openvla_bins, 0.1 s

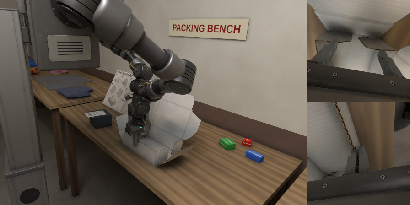R -86 200 1064, -13 90 41, -78 16 -60, 3. L -83 118 1183, -3 95 32, 80 -17 58, 88. Base. Camera 583, 4 -95 -32

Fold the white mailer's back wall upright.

128 128 128 128 128 128 1 126 130 128 129 126 127 133 128 128 128
